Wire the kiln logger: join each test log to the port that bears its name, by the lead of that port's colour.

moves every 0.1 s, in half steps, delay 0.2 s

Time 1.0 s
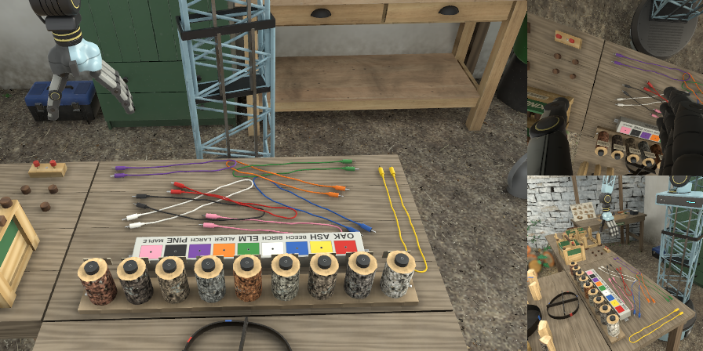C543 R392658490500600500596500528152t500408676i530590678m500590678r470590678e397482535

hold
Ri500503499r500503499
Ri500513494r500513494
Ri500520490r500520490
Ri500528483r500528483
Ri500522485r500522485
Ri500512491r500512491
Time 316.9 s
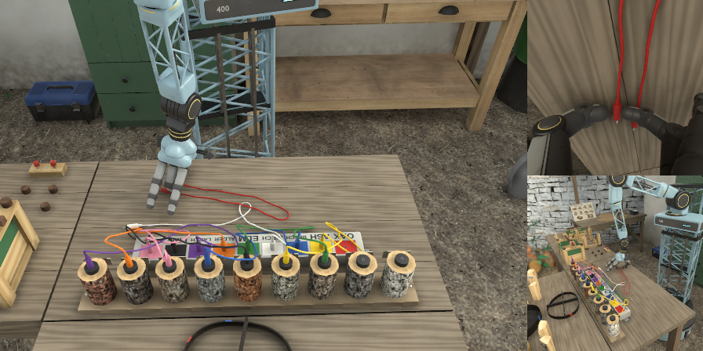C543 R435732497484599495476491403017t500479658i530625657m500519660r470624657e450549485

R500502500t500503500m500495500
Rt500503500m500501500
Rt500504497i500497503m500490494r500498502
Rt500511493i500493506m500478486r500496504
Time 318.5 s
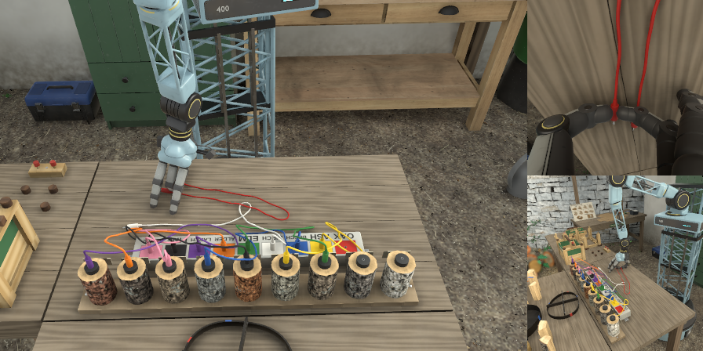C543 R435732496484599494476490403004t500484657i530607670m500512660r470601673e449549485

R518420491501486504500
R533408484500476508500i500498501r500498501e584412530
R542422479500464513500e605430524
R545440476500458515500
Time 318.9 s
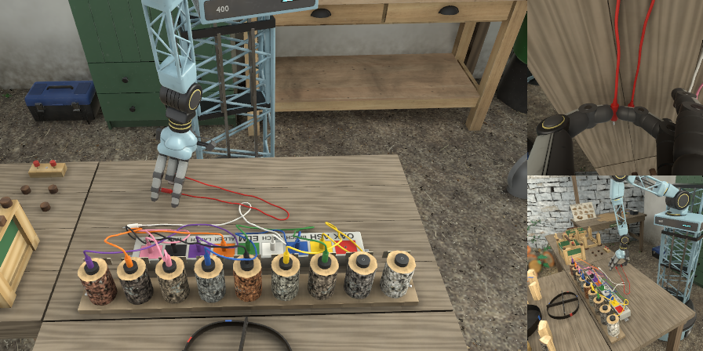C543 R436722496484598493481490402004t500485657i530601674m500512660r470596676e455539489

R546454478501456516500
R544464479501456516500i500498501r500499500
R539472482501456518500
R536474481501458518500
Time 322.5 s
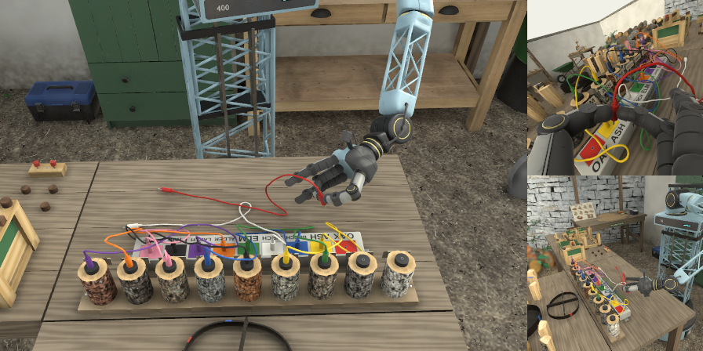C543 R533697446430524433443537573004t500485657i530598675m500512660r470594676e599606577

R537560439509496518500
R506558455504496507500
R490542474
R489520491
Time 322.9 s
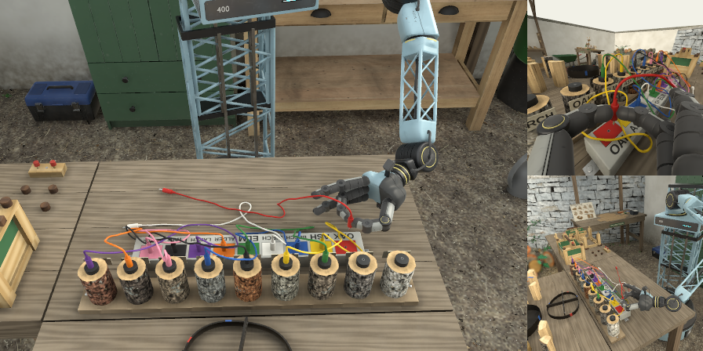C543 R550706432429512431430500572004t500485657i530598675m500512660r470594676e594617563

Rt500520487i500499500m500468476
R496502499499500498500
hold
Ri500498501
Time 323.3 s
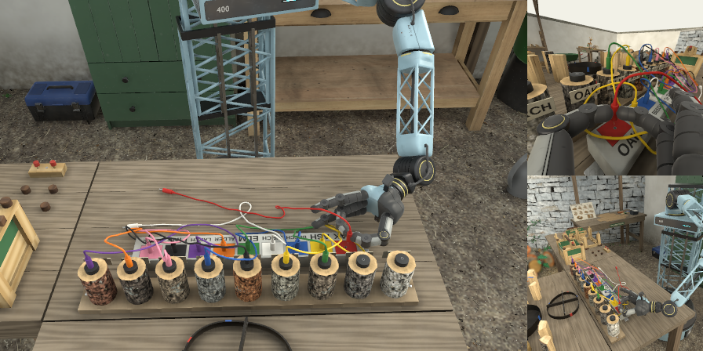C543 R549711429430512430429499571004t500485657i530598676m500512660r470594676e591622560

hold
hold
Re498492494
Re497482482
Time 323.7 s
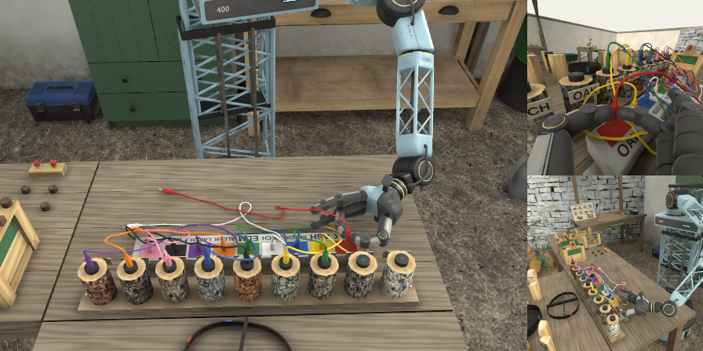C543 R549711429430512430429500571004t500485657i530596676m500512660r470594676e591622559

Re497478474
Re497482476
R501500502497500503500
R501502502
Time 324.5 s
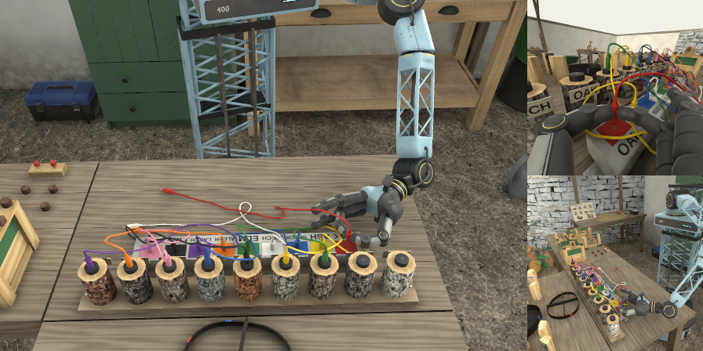C543 R549712429429509430429500571004t500485657i530595677m500512660r470594676e590620555

R496510499
R494510495
R497510497
R500508500
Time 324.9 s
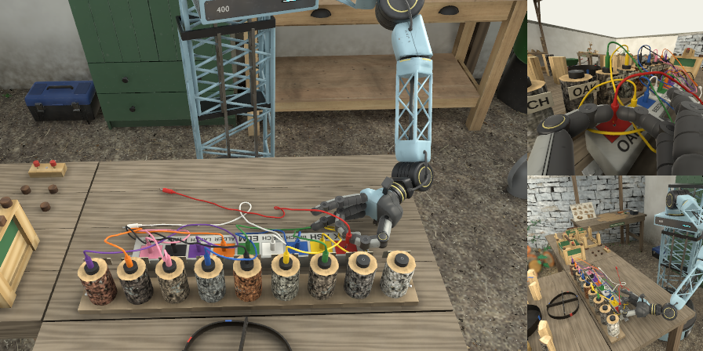C543 R549714429429507430430500571004t500485657i530595677m500512660r470594676e589623555

R501508502
R502508501e496498493
R502510501e495496483
R502514501e494498487
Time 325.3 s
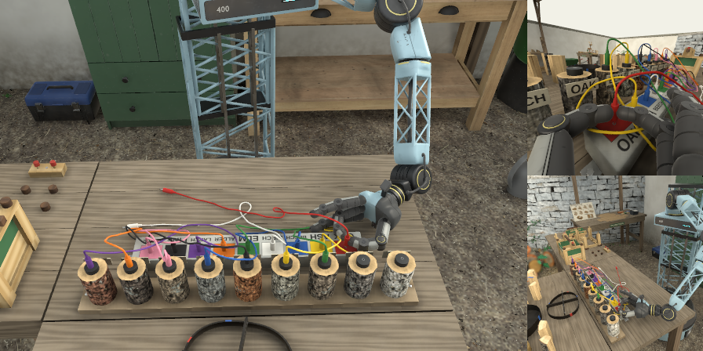C543 R548715429429507430430500571004t500485657i530595677m500512660r470594676e589625554

R501516502e495504491
R502516501e495504491
R502518501e495506491
R501522502e493508492
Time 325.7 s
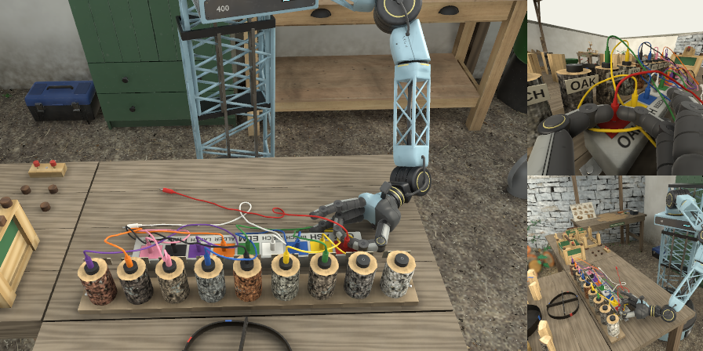C543 R549717429429506430430500571004t500485657i530595677m500512661r470594676e588624552

R501520502e493508492
R501524502t500520487m500466475e493512490
R501502498500500500500
R500502500
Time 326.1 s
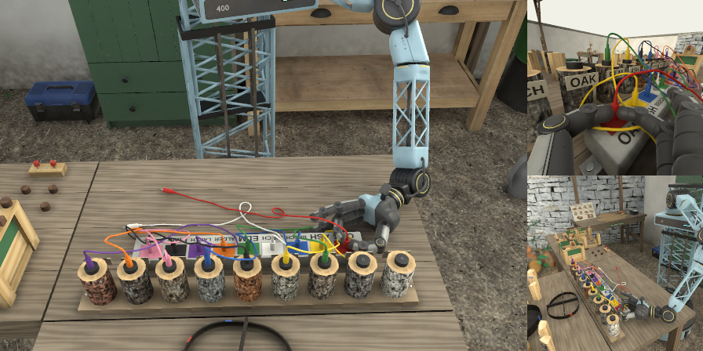C543 R549718429429506430430500571004t500485657i530595677m500512661r470594676e587624550

R500502500
R500502500500500500500
hold
hold
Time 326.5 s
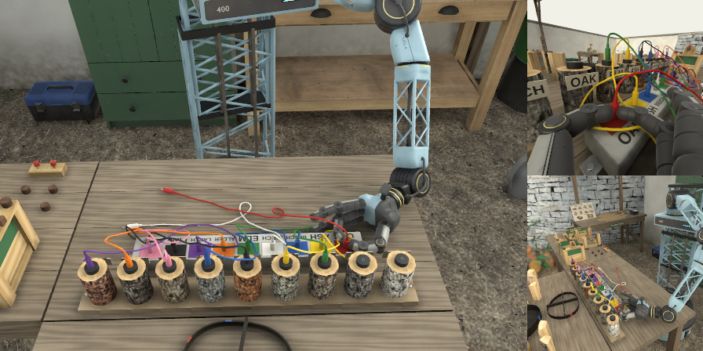C543 R549718429429506430429500571003t500486658i530595677m500512661r470594676e587624550

R500500500
R500496500
R500496500500500500500
hold
hold
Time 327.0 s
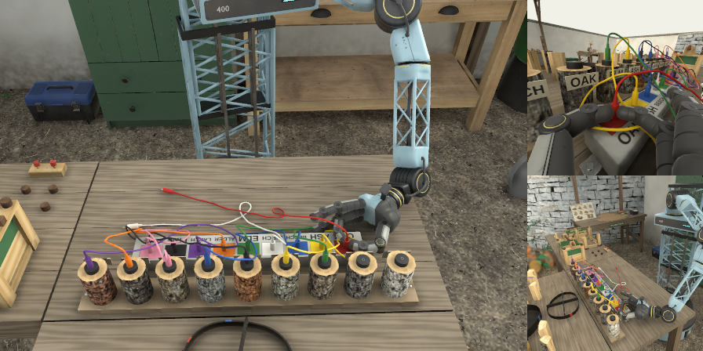C543 R549718429429507430429500571003t500485658i530595677m500512661r470594676e587623550

R500500500t500521485m500466473
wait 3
Rt500520486i500501499m500468475r500502499
R500498500t500511492i500511494m500480485r500512494
Rt500497499i500519489m500499496r500522488
Rt500491501i500521487m500509499r500521487
R502498501t500490501i500518487m500510499r500516489
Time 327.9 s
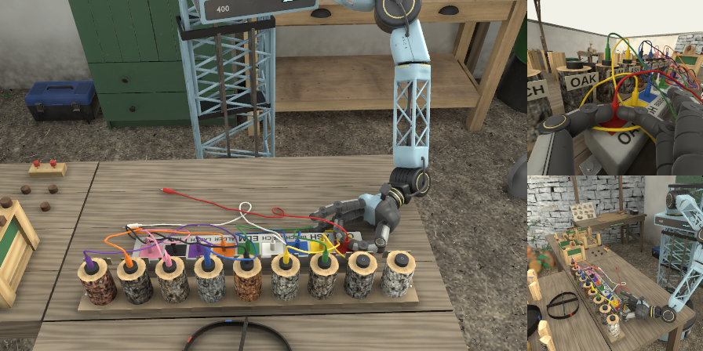C543 R549718429429507430429500571003t500485658i530595676m500512661r470595676e587623550

Rt500491501i500513490m500511501r500511491
Rt500496500m500508500
Rm500505500
Rt500501500i500501499
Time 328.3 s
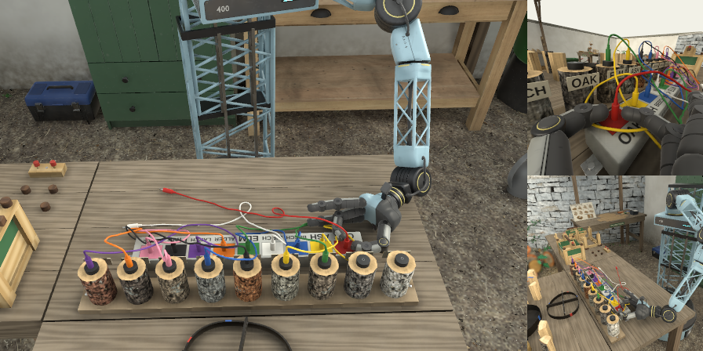C543 R549718429429507429429500571018t500478658i530619662m500520660r470619661e587623550

Rt500501500m500501500r500501499
Rm500499500
hold
R507498502m500498501
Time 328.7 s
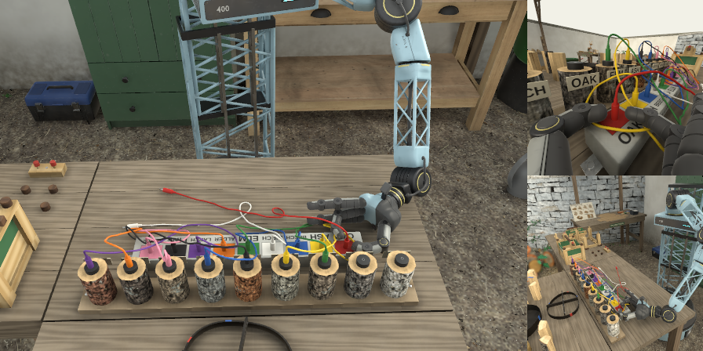C543 R549718429429507430429500571026t500476658i530624657m500525660r470625657e587623550

R522496504m500497501
R547490505
R581484508499500498500m500498500
R589468518495502491500
R552440535489504478500
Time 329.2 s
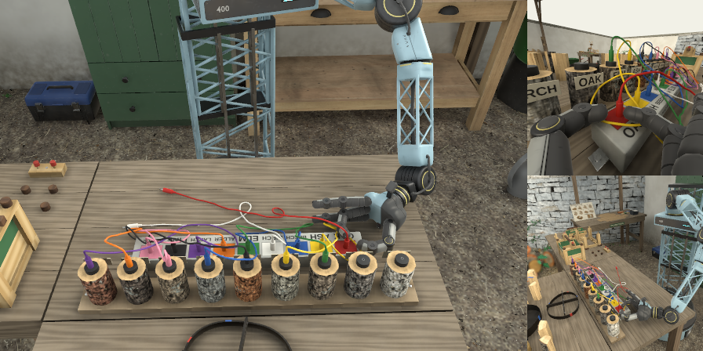C543 R554717430429507430429500571023t500476658i530625657m500523661r470625657e587622550

R499426546481506464500
R449430546473508452500
R417446539470514440500e527406559
R410460535468518434500e520418553
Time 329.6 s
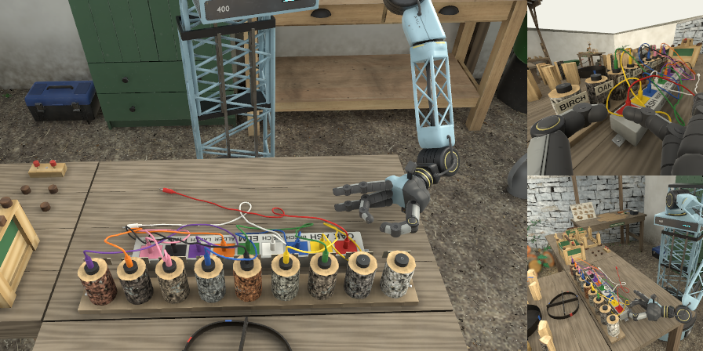C543 R566708435429511430431512572022t500476658i530625657m500522661r470625657e593609556

R414468533466522433500
R416476533466528433500
R415480531466532433500
R413482531466534435500
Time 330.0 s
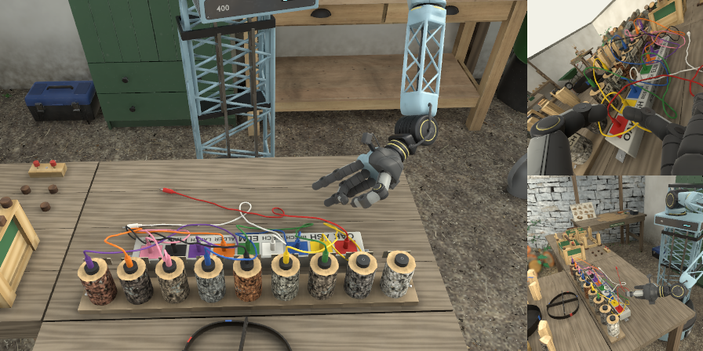C543 R547697444431529433459560568022t500476658i530625657m500522661r470625657e597592568

R414486533469536436500
R416490533469540436500
R413494531469542438500
R413494530473546441500
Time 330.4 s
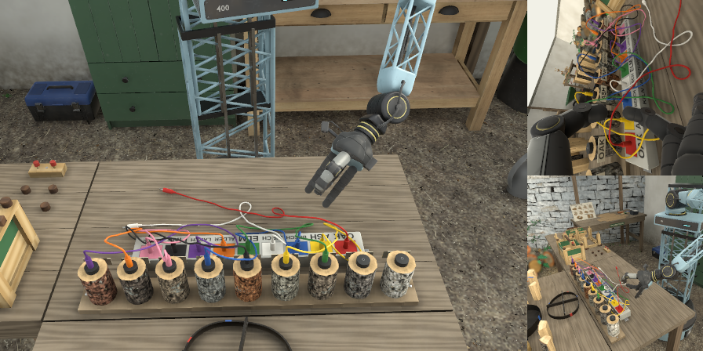C543 R529694451435546440511584553022t500476658i530625657m500522661r470625657e598582573

R413496531475548443500
R413496530475550443500
R413496531476552447500
R415498531477554450500
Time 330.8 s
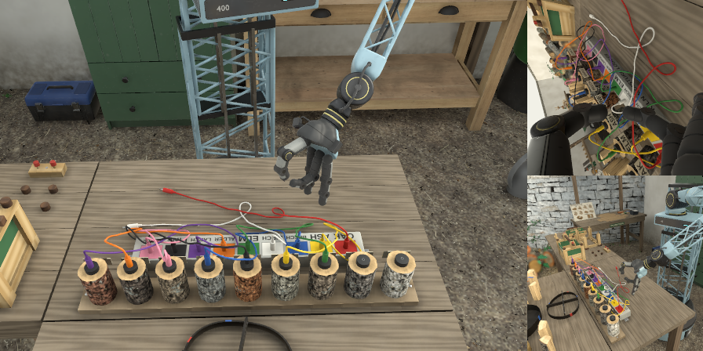C543 R511693458441562449562576521022t500476658i530625657m500522661r470625657e594570566

R417498530480556452500
R422498527483554457500
R424498526486552460500e399416396
R430502525487552464500e395426404
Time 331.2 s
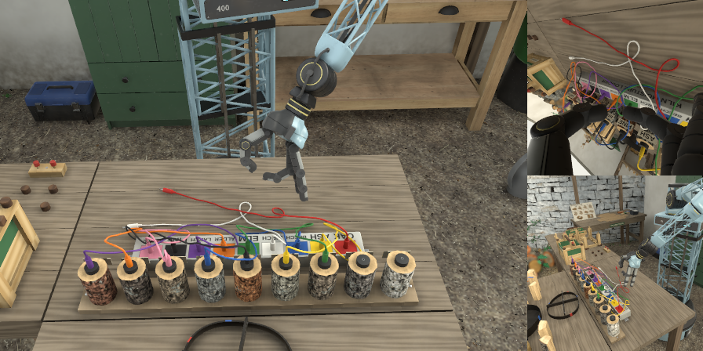C543 R493693465449575458586546479022t500476658i530625657m500522661r470625657e583554547

R434502523490550465500e393434412
R436502523491550467500e393442419
R438504522492548471500e391450426
R442506521494548473500e389456432
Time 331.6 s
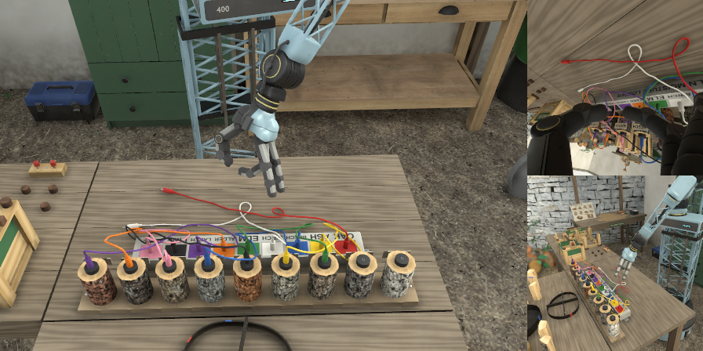C543 R480693470456583467581522446022t500476658i530625657m500522661r470625657e562538527

R444506521495546474500e386460437
R444508521495546476500e386464444
R445510518498546478500e385470450
R449510517498544480500e383474455
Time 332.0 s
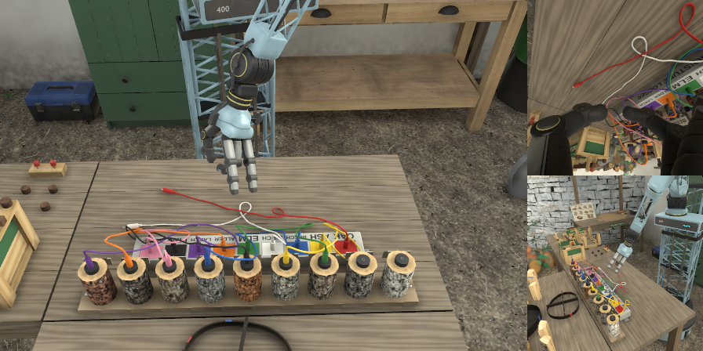C543 R466695476465591477556500417022t500476658i530625657m500522661r470625657e540529513

R449510517499542482500e382476459
R449514519499542484500e386484465
R449516519499542484500e383488470
R449520519499540484500e381494472
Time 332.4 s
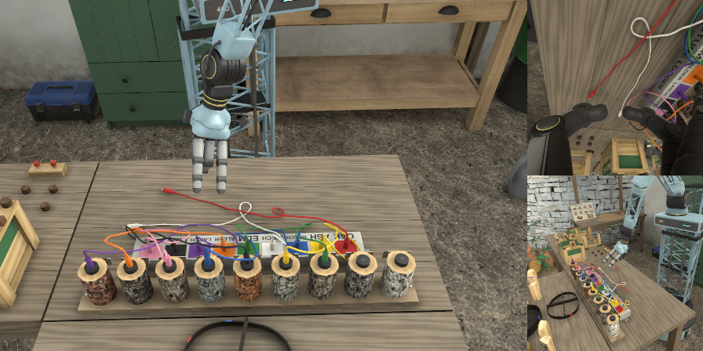C543 R456697479471594484529493404022t500476658i530625657m500522661r470625657e516524503

R442526521500538485500e381504472
R436534523500538487500e381514472
R434542525501536489500e384526473
R438560524502530491500e404550465
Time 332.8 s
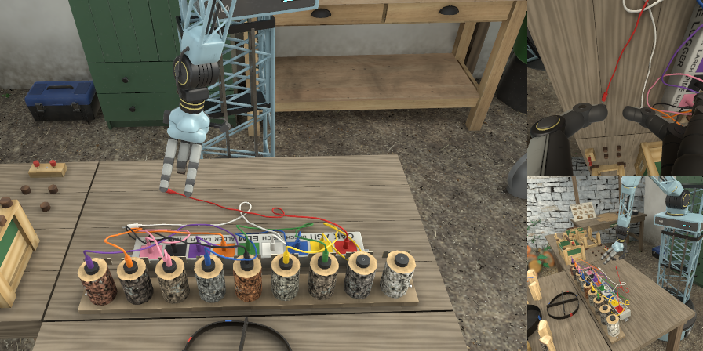C543 R443702484479597492494490401022t500476658i530625657m500522661r470625657e493524497

R447572519502520493500e432570459
R472564510501510496500
R491542505
R500518500
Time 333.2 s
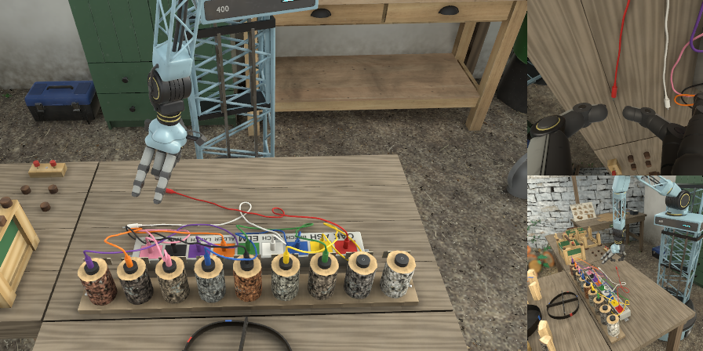C543 R430714489484599497471493404022t500476658i530625657m500522661r470625657e473534489

hold
hold
hold
R502510499500502500500
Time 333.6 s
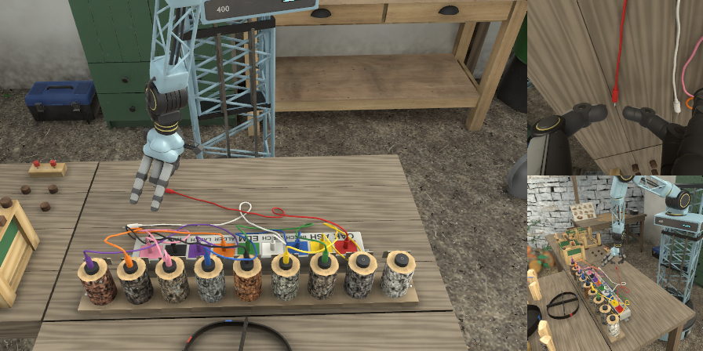C543 R429720489485599498470493405022t500476658i530625657m500522661r470625657e472540486

R501522498500504500500
R499534496500506500500
R500542494500506500500
R501542496
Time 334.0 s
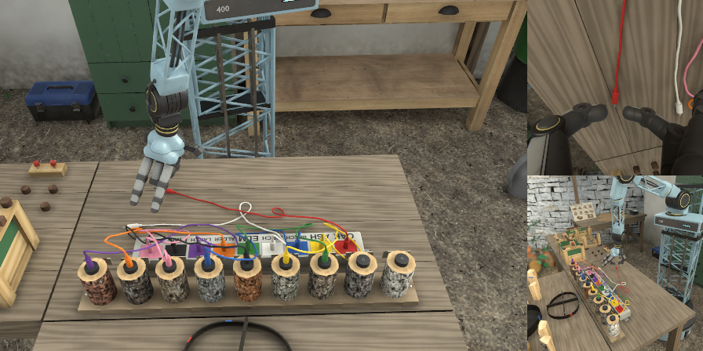C543 R429722489485599498469493405022t500476658i530625657m500522661r470625657e472543485

R500536500
R500524500
R500514500
R500508500
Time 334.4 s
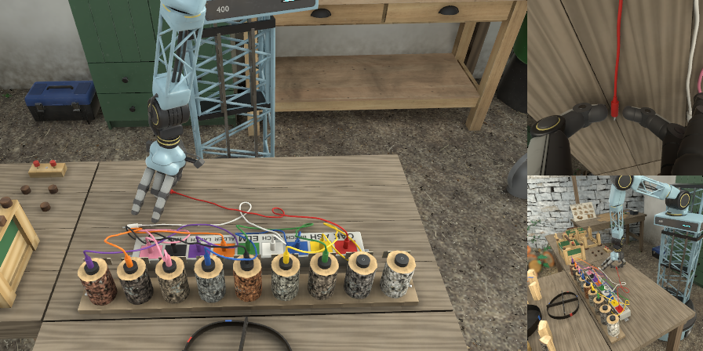C543 R429731488485599499466493406022t500476658i530625657m500522661r470625657e473551482

hold
hold
Rt500499502
Rm500498500
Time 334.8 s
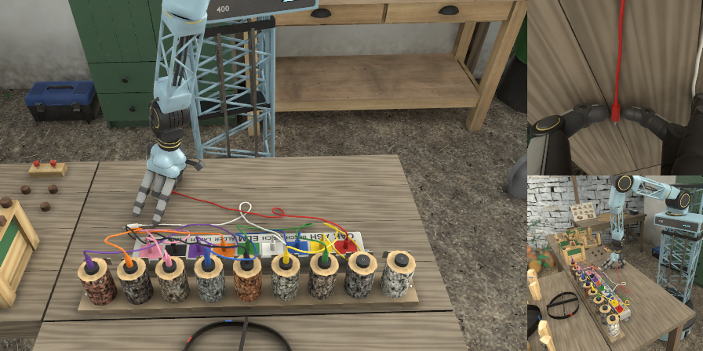C543 R429732489485599499466494406021t500477657i530625657m500522661r470625657e473553481

Rt500503501m500494499
hold
Rt500503501m500495500
Rt500503501m500495500
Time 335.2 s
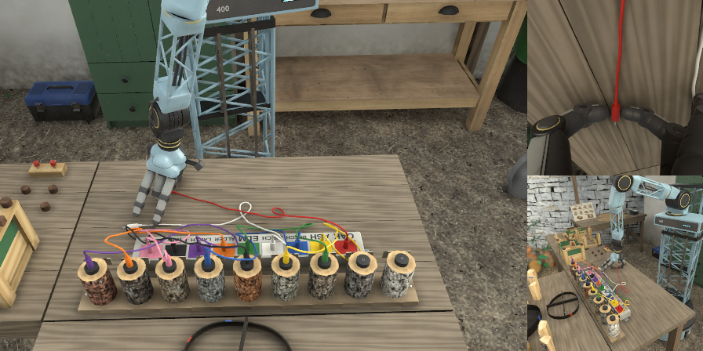C543 R429732489485599499466494406017t500478657i530625657m500519660r470625657e472553481

Rm500495500
Rt500503501m500495500
Rt500503501m500499500
Rt500502499i500499501m500494497r500499501
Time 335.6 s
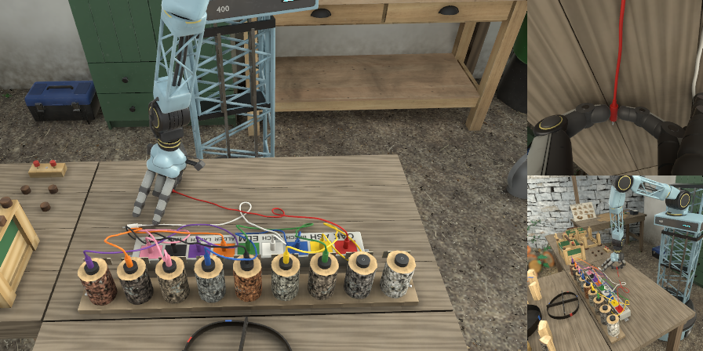C543 R429732489485599499466494406009t500481657i530625657m500513660r470625657e473553481

Rt500509494i500494505m500482488r500493506
Rt500516490i500493506m500472479
Rt500518489i500492506m500471478r500492506
Rt500519489i500492506m500470478r500492506
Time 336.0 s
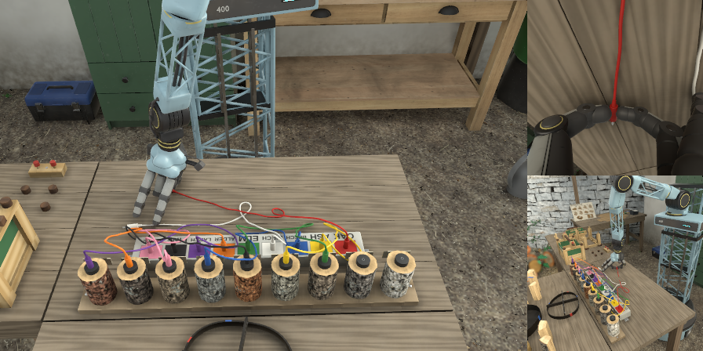C543 R429732489485599499466493406006t500482656i530623658m500511659r470623658e473553481

Ri500492506r500492506
Rt500519489i500492506r500492505
Rm500469478r500492505
Rt500520488i500492506m500469477r500492505
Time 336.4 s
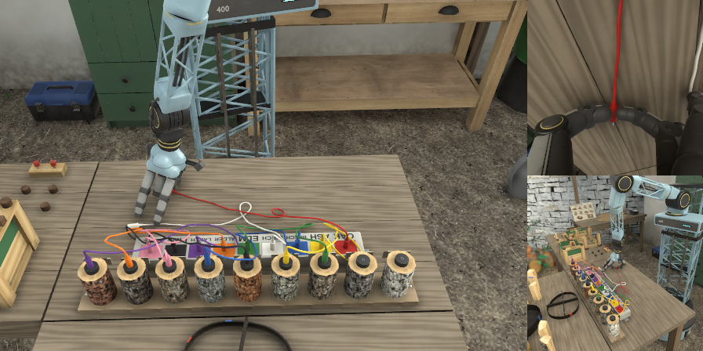C543 R429732488485599498466493406004t500483656i530618662m500510659r470612667e474554481

Rr500492505
Rr500492505
R501500502
R506486500
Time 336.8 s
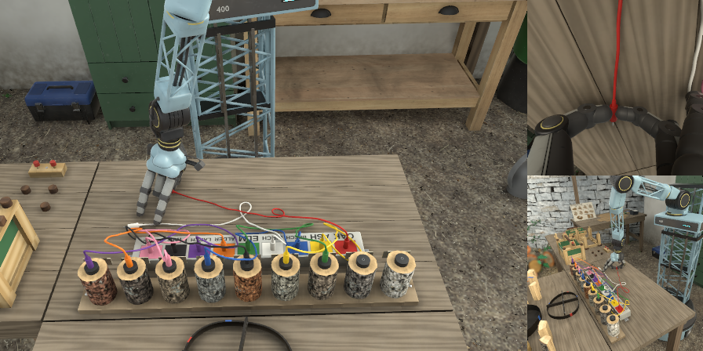C543 R429732488485599497466492406004t500483656i530617663m500510659r470602673e474554481

R512466497i500492505m500468476e502462514
R522434491i500492505r500499500
R531408485t500517490i500492505m500472480r500498501
R540392480497504503500t500514492i500492505m500476484r500497501
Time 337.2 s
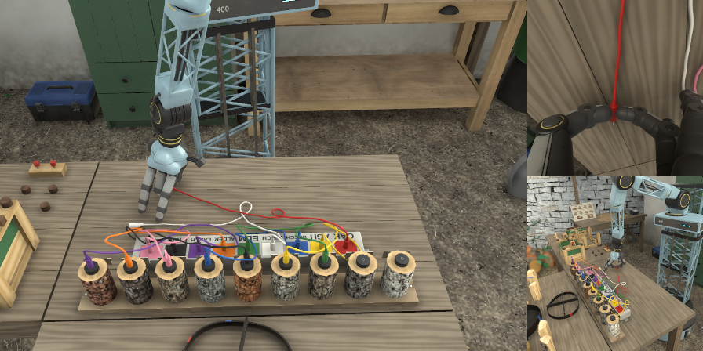C543 R430729488485599498466492406004t500484657i530611668m500510660r470598675e475550482

R545386476493510504500t500516491i500492505m500475483r500497501
R555400476489516505500t500518489i500493503m500471479r500498500
R553422474483520507500t500520487i500496502m500469476r500498500
R551438475481522507500i500498501m500468476r500499500e602460543
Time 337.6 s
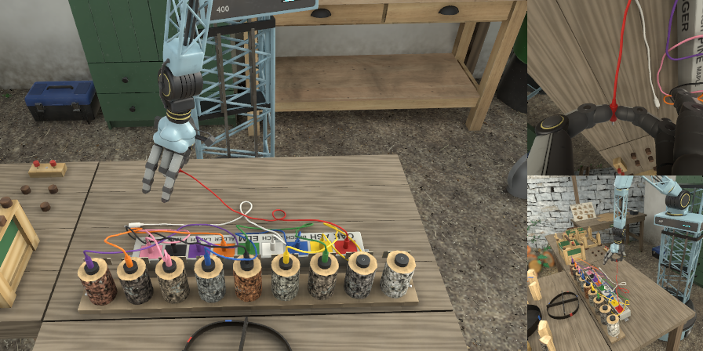C543 R440704483482598494462488408004t500483657i530600674m500510660r470595676e479527494

R550448473479524508500t500520487i500497501e600470542
R547460474479524506500i500498501r500501500e602486537
R549470473477522507500e606498534
R550474473477522507500e606504536
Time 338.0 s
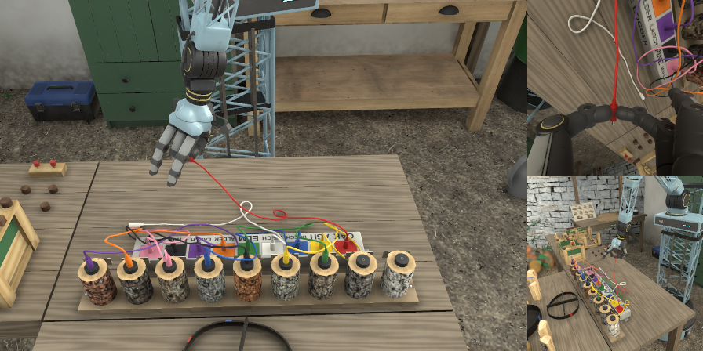C543 R450691477475596484448473419003t500484657i530596676m500510660r470594676e498516504

R552476472475524507500e609510539
R557480467473526506500e610518541
R562484463470526505500e613526544
R566488462470526505500e613534546
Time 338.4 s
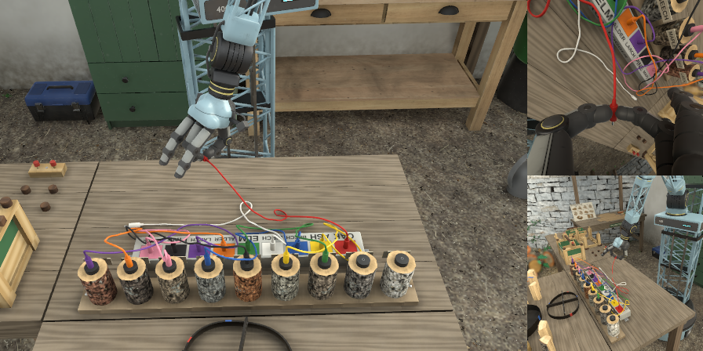C543 R461686471468591473436458435003t500484657i530596676m500510660r470595676e519516512

R567494464468524503500e607540546
R566498462465524502500e600546544
R566498462465524502500e594548545
R566498462466524499500e589550547
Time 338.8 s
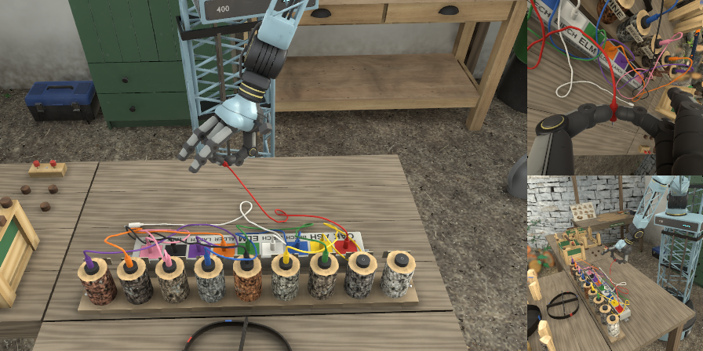C543 R475683463460582460427445460003t500484657i530596676m500510660r470595676e542522521

R565500464466522499500e592560552
R564500463466520497500e599574563
R564498463464520498500e597580570
R563498465465518496500e587582569
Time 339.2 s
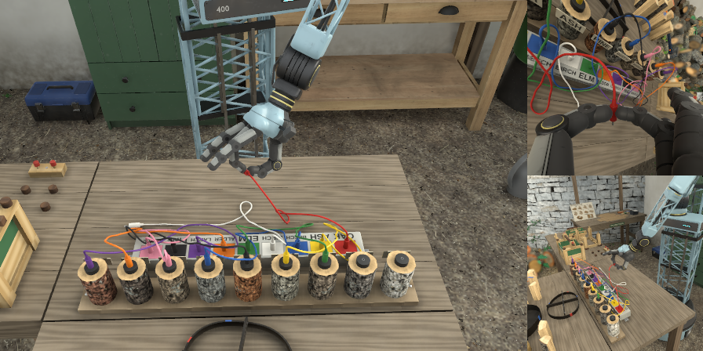C543 R487683455453573450422439484003t500484657i530596676m500510660r470595676e561533531

R558500464465516496500e577582565
R565500460461516495500e547562539
R583500449452518491500e528550517
R597498440444520487500e530564516
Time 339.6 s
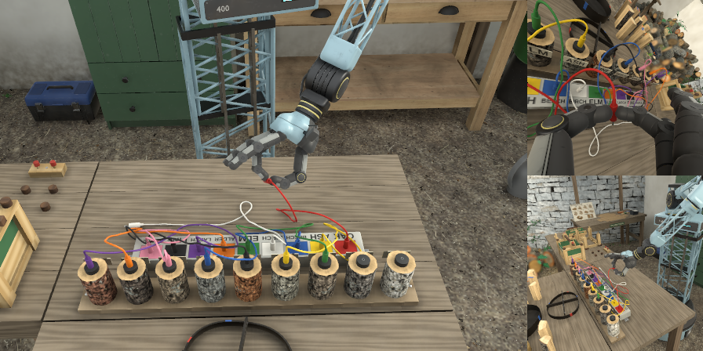C543 R502682446447558438420442514003t500484657i530596676m500510660r470595676e580549546

R603500439439520484500e535582519
R607500440437516485500
R606502436437510483500
R605502432441506484500
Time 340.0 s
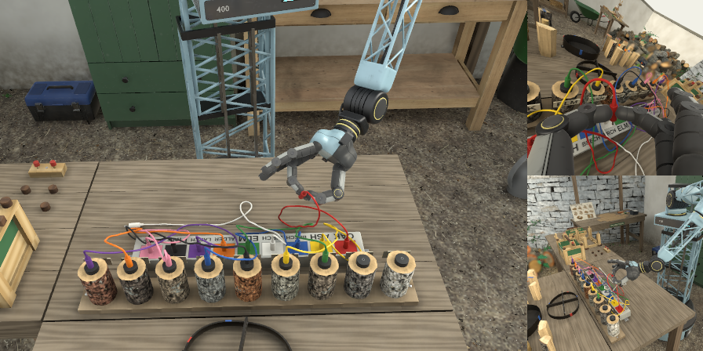C543 R523681433441536427420463547003t500484657i530596676m500510660r470595676e586562549

R607506425450502485500e510604493
R600514421464500490500e496596472
R575530420477498494500e485588454
R546540428489498497500
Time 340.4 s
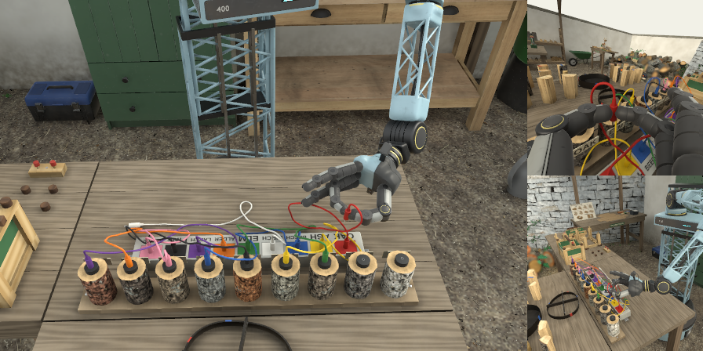C543 R546682418440512421420494560003t500484657i530596676m500510660r470595676e590583549

R515538450
R496530472
R492514488500496500500i500499500
Rt500518490i500498501m500472481r500497501
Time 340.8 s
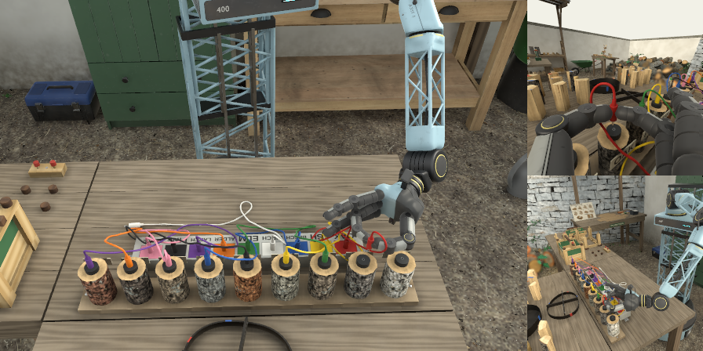C543 R555690405439508421421500561003t500484657i530596676m500510660r470595676e585598539

R498500501t500514492i500495502m500477485r500494502
Rt500511494i500495502m500481489r500494502
Rt500510495i500498501m500483490r500498501
Ri500501499r500502499
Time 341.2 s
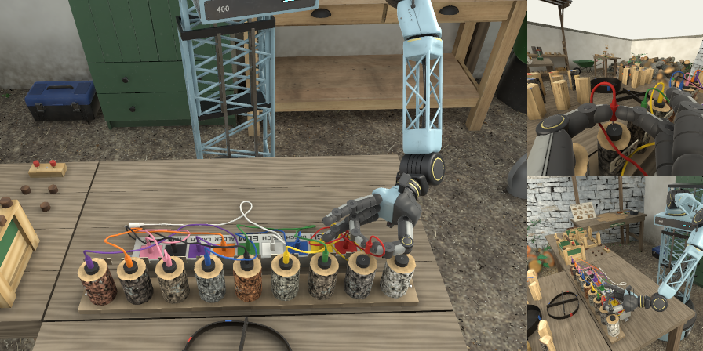C543 R554691405440508420420500560004t500483658i530592678m500510660r470591678e585600538

R498502499
R498506501t500509496i500504498m500486492r500505498
R496510501t500506497i500507497m500490495r500508497
R497510503t500504498i500511495m500493497r500512495
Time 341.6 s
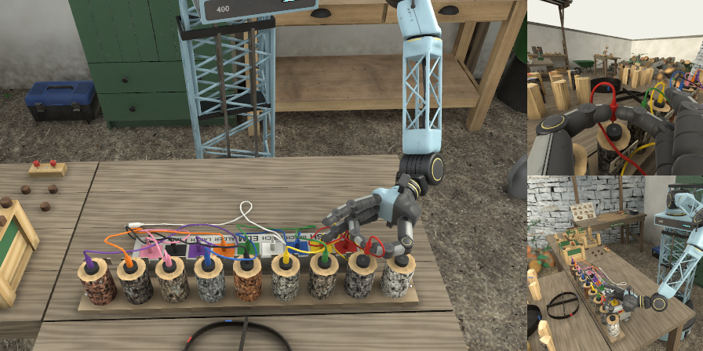C543 R554691405440508420420500560004t500483658i530592678m500510661r470591677e585601538

R496510501i500513493r500513493
R497510497t500505498i500512493m500493496r500511493
R496510495t500505497m500492495e500518500
R499510498496500501500t500506497m500491495e500522506
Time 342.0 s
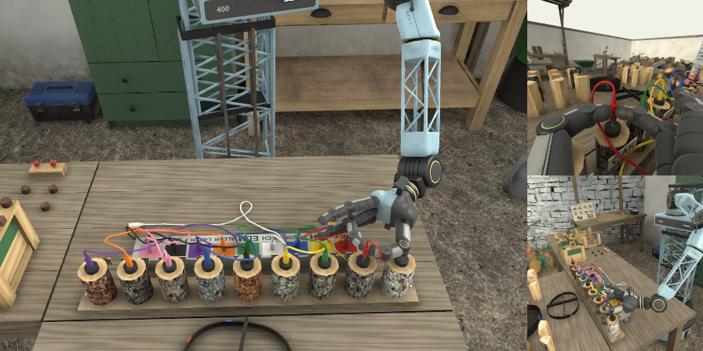C543 R553693405440508420420500560004t500483658i530604672m500510661r470605671e585602538

R504508505493500504500i500501500m500490495r500501500
R501508504491500505500t500507497i500499501m500489494r500499501
R501512502493500504500t500507496
R501512502m500488493
